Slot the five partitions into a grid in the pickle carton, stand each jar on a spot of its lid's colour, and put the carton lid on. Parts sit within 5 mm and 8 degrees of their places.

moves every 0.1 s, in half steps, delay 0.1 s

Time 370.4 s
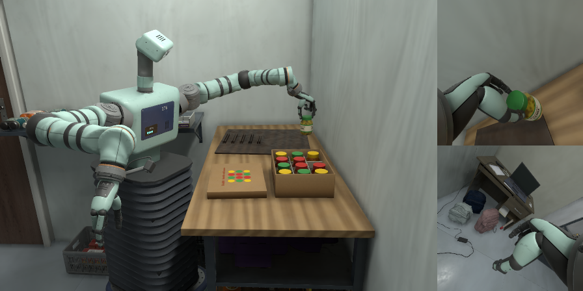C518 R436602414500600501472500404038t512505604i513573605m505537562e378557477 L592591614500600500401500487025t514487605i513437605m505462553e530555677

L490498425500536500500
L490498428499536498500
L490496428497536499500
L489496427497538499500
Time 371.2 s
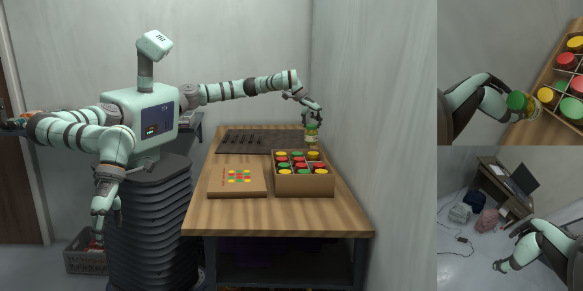C518 R436602414500600500472500404038t512505604i513573605m505537562e378557477 L589592580499600500410499543025t514487605i513437605m505462553e536562658

L492498427497536499500
L490498428497536499500
L490498428499536498500
L491496437499532498500t500480495
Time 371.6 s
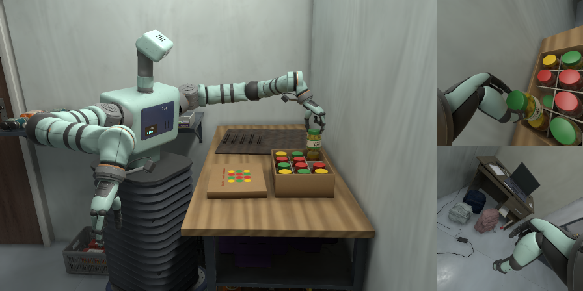C518 R436602414500600501472500404038t512505604i513573605m505537562e378557477 L587592563500600500425500566025t514487605i513437605m505462553e538565646

L492496453500524500500
L494496473500514500500
L496496490497506499500
L497496502
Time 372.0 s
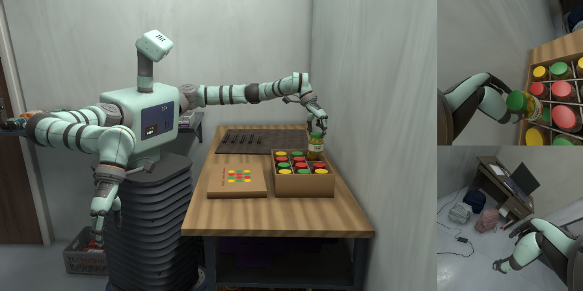C518 R436602414500600501472501404038t512505604i513573605m505537562e378557477 L586592554500600500436500577025t513487604i513437605m505462553e537566635

hold
hold
L500514504
L503536505
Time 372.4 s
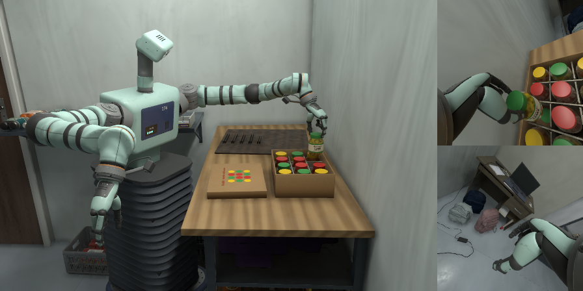C518 R435602414500600501472501404038t512505604i513573605m505537562e378557477 L586593554500600499437500577025t513487604i513437605m505462553e537566635

L500548504
L500554504
L498558504500500500500
L498556504
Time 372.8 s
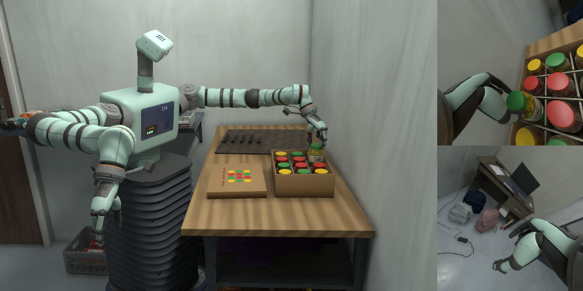C518 R436602414500600501472501404038t512505604i513573605m505537562e378557477 L587605554500600499437500577025t513487604i513437605m505462553e537572636

L498546504
L498536504
L498520504
Lt502480496
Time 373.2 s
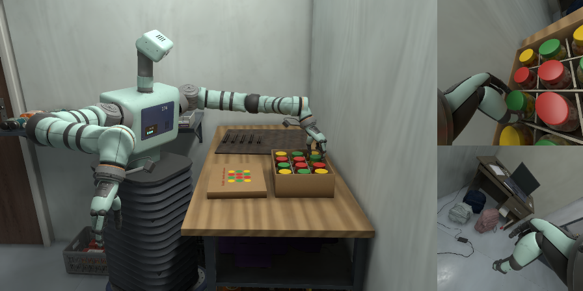C518 R436602414500600501472501404038t512505604i513573605m505537562e378557477 L587616554500600500437500577025t513487604i513437605m505462553e537578637

hold
hold
hold
R511496529500494500500t500497500i500504500 L498500501t502484497i501515497
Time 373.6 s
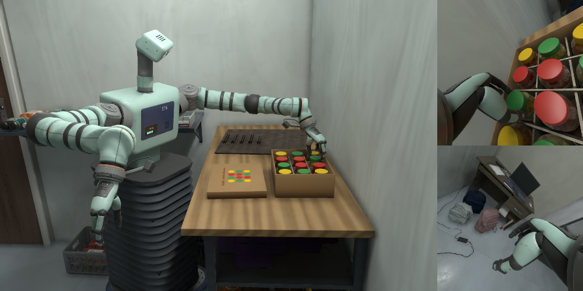C518 R435602414500600501472501404038t512505604i513573605m505537562e378557477 L587616554500600500437500577025t513487604i513437605m505462553e537578637

R525496558500486500500t500492500i500509500 L500502500t500495499i500505499
R536498579500480500500t500488499i500512499 L499500503t500501500i500499500
R543498594500476500500i500509499 Li500499500
R547498600500474500500 Lt500502500i501499500
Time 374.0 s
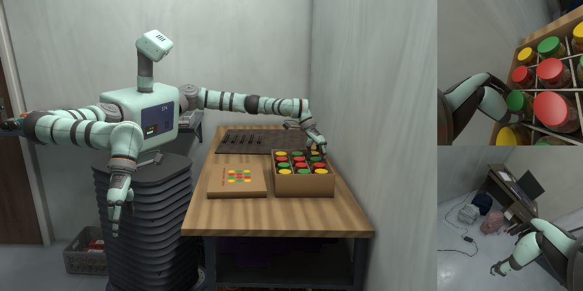C518 R442602427500600500484500401052t512496604i513583605m505537562e375556478 L587617554500600500437500577027t513488604i513435605m505462553e536579637

R547500600502474499500t500498500 L498492504t500502500i501498500
R547500600502474499500 L498476504t500505500i500495500m500500501
R547498600502472499500 L493456504t500509500i500488500m500501505e503474501
R547498600501472502500 L471446514t499513500i499484499m500502506
